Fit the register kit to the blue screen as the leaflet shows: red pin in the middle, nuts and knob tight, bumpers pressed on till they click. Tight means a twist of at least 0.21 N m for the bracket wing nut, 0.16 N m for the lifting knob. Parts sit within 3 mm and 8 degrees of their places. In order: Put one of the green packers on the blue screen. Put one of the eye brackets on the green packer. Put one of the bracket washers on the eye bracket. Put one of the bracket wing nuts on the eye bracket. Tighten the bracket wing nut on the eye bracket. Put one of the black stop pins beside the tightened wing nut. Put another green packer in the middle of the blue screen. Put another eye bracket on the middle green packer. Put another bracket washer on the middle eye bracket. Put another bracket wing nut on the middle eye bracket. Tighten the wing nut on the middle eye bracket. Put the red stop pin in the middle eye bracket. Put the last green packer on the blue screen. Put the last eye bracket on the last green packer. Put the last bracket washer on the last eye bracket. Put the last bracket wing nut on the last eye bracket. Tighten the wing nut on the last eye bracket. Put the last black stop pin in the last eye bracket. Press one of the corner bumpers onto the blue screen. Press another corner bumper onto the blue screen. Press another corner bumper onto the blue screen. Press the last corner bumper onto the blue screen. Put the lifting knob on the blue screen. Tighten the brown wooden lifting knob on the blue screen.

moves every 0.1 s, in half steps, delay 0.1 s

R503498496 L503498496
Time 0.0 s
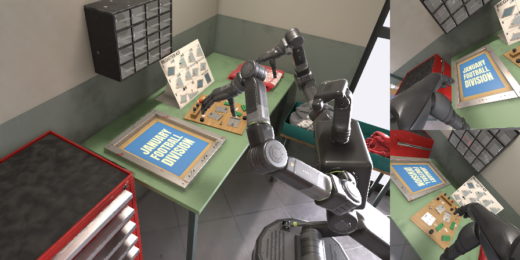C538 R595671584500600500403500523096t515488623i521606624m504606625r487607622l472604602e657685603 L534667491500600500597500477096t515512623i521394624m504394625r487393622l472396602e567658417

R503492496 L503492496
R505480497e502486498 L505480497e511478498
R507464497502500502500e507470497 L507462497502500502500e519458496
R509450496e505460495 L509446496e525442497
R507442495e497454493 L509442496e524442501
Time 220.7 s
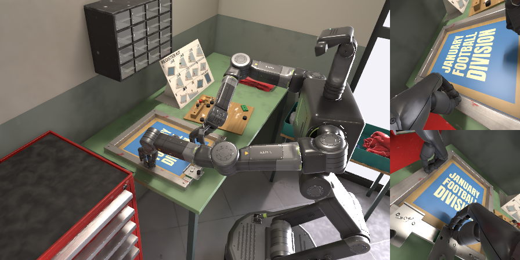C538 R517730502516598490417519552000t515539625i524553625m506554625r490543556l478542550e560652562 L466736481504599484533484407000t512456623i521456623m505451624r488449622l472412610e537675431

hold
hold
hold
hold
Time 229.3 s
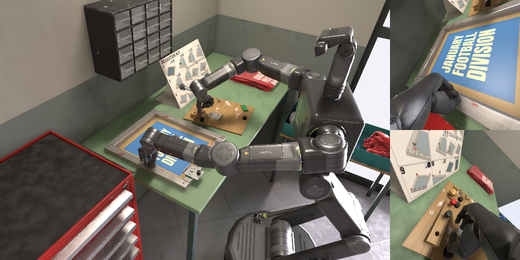C538 R522735591500600499542501591011t518528606i518566608m506543574r490540566l478539560e579656590 L466736481504599484533484407000t512455622i521455623m505451624r488449622l472412610e537675431

R496550499500484498500
R496540497
R496528499
R496522497
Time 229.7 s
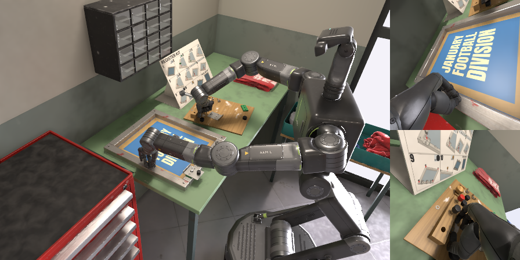C538 R522743591500600500534500594011t518528606i518566608m506543574r490540566l478539560e579660590 L466736481504599484533484407000t512455622i521455623m505451624r488449622l472412610e537675431

R496514499
R496512497e497500495
hold
R496508497500500500500
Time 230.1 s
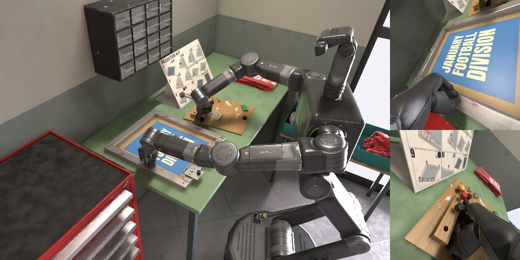C538 R521745591500600500534500594011t517528606i518565607m506543574r490540566l478539560e578661589 L466736481504599484533484407000t512455622i521455623m505451624r488449622l472412610e537675431

hold
Rt500500501
Ri499500502
R496506497t500505500i500496501
R498504498
R498502498i500496501
Ri500496501
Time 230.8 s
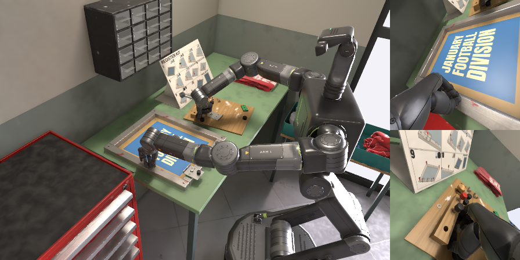C538 R521745591500600500534500594007t517531606i518563607m506543574r490540566l478539560e578661589 L466736481504599484533484407000t512455622i521455623m505451624r488449622l472412610e537675431

Rt500501500i500496500
Rt500501500i500495500
Rt500502500i500495500
Rt500503500
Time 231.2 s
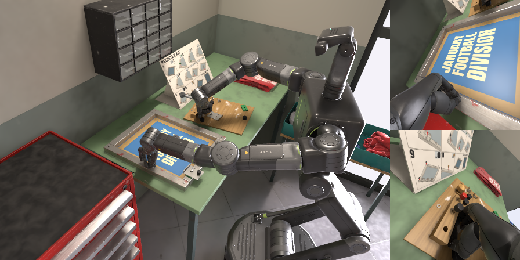C538 R522745591500600500534500594003t517534606i518559607m506543574r490540566l478539560e578661589 L466736481504599484533484407000t512455622i521455623m505451624r488449622l472412610e537675431

Rt500503500i500496500
Rt500499500i500500501
Rt500501499i500498499m500500499r500500499l501501499
R496500497t501502498i501497498m500500497r500500497l501500497
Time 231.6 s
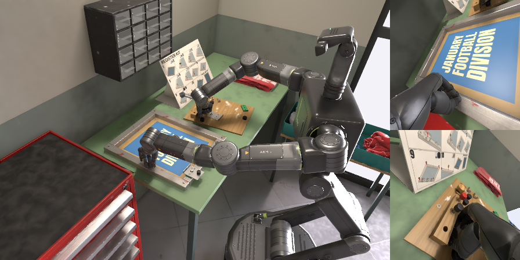C538 R522745591500600500534500594000t517535607i518557608m506543574r490540566l478539560e578661589 L466736481504599484533484407000t512455622i521455623m505451624r488449622l472412610e537675431

R497478495t501503498i501496498l501500497
R496450489500496500500m500500497r500500497l501500497
R493422464500484500500m500500497r500500497l500500497
R493416431500468500500t500504499m500500497r500500497e503450505
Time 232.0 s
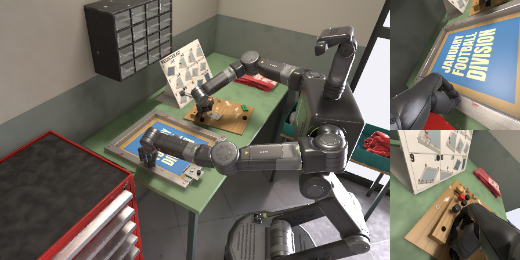C538 R521741591500600500534500594000t518535606i519556607m506543571r490540563l479539557e579659590 L466736481504599484533483407000t512455622i521455623m505451624r488449622l472412610e537675431

R490440392500450498500m500500497r500500497l500501498e490456490
R490472364500438498500m500500497e476470475
R487494349500432498500m500500497r500501498l500501499e464488463
R487500347500430500500l500501499e460494456
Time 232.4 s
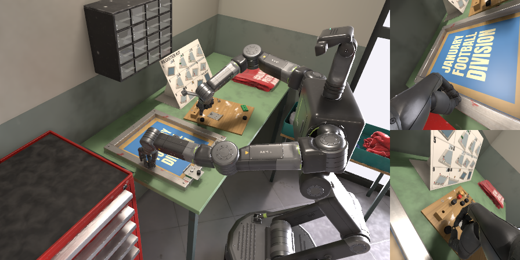C538 R520729573500600500505500600000t517535606i519556608m506543567r491540560l479540554e577651589 L466736481504599484533484407000t512455622i521455623m505451624r488449622l472412610e537675431

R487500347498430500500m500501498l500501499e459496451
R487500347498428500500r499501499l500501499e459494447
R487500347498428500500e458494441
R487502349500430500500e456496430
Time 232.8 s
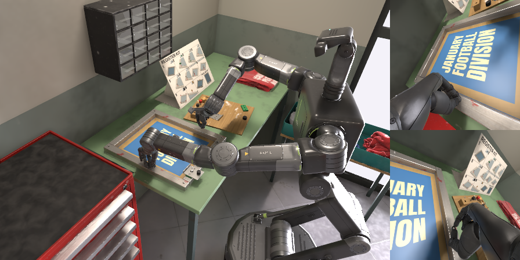C538 R519729544500600500460500592000t517535607i519556608m506544565r490541559l479541553e570649579 L466736481504599484533484407000t512455622i521455623m505451624r488449622l472412610e537676431

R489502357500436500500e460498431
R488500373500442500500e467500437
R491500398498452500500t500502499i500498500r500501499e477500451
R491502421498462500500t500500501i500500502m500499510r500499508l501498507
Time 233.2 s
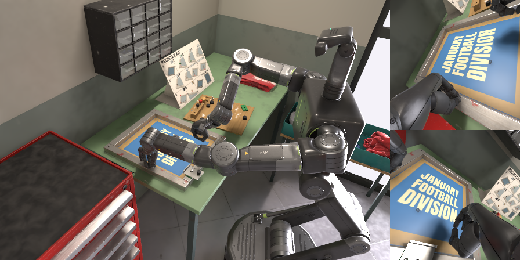C538 R517729517500600501425499566000t518538605i519553606m506544564r490541558l478541552e562649567 L466736481504599484533484407000t512455622i521455623m505451624r488449622l472412610e537675431

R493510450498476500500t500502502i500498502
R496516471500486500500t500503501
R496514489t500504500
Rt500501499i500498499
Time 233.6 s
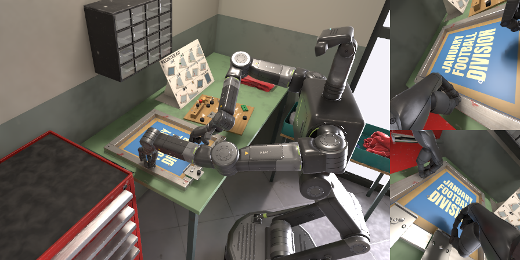C538 R516730505500600500414500551000t518539607i519552608m506543574r490540566l479539559e560650561 L466736481504599484533484407000t512455622i521455623m505451624r488449622l472412610e537675431

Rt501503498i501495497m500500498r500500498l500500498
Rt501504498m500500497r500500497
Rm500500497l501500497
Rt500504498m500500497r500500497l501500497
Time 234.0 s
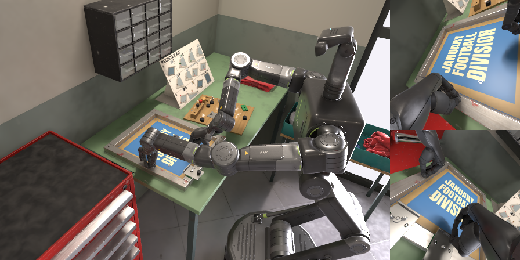C538 R516731505500600500413500550000t518540606i520551608m506543572r490540564l479539558e559650560 L466736481504599484533484407000t512455622i521455623m505451624r488449622l472412610e537675431

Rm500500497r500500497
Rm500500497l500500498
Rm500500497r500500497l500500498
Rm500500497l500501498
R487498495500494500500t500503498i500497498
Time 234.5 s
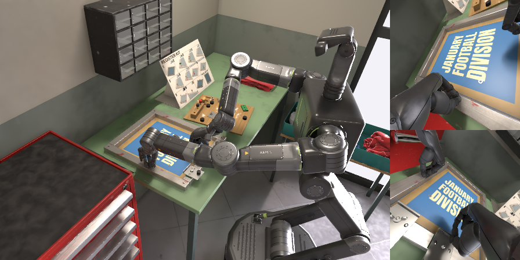C538 R516731505500600500413500550000t518540606i520551608m506543568r490540560l479539554e559650561 L466736481504599484533484407000t512455622i521455623m505451624r488449622l472412610e537675431

R468490488500480500500t500497499i499504499m500500502r500500502l500500502
R443488477500462500500t500491501i498511500m500500506r500500504l500499504
R417490468500446498500t500488501i498514500m500500506l500499503e498490491
R400496460500434498500t500490502m500500505r500500502e493500482
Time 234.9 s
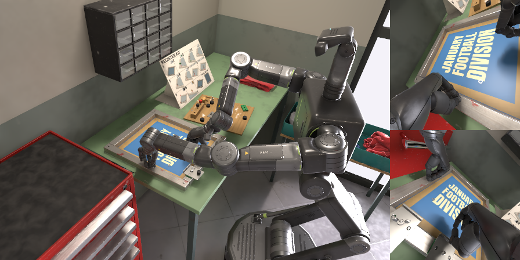C538 R511730503500600500408499539000t517537606i519555607m506543569r490540561l479539555e559649560 L466736481504599484533484407000t512455622i521455623m505451624r488449622l472412610e537675431

R390500456498428500500t500495500r500500502l500500502e492506478
R396508457498430500500r500500502
R409518464498438502500t500500499r500500502
R432528473500454502500r500500502l501500502
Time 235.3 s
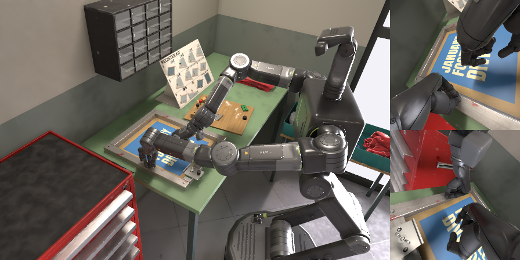C538 R492729495501600501400501496011t517528607i517565608m506543574r490540564l478539558e558650556 L466736481504599484533484407000t512455622i521455623m505451624r488449622l472412610e537675431

R458536486500474502500
R481534494498488502500
R492524498
hold
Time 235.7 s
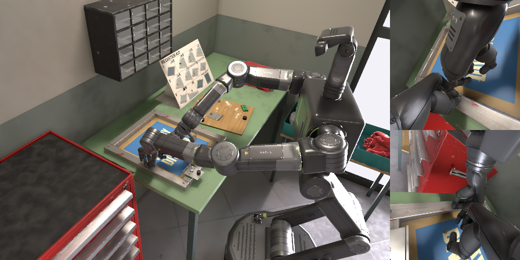C538 R483735492501600501403501474011t517528606i517566608m506543574r490540566l479539560e556657551 L466736481504599484533484407000t512455622i521455623m505451624r488449622l472412610e537675431

hold
hold
hold
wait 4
R498522500
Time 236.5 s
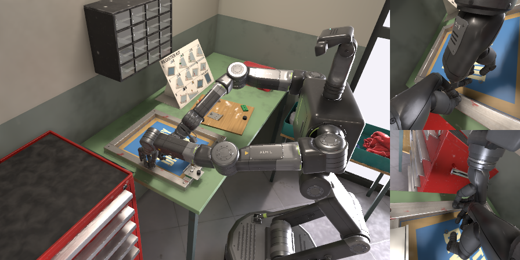C538 R483736491500600500403500474011t517528606i517566608m506543574r490540566l479539560e556658551 L466736481504599484533484407000t512455622i521455623m505451624r488449622l472412610e537675431

R498542498
R498552498e499524485
R496542499e497520485
R496530501
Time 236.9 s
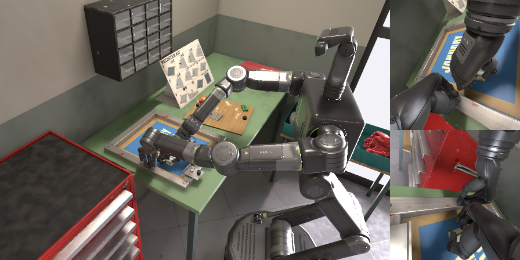C538 R483743491500600500403500474011t517528606i517566608m506543574r490540566l479539560e556662550 L466736481504599484533484407000t512455622i521456623m505451624r488449622l472412610e537675431

R498522500
R498516500
R498512500
R496508499
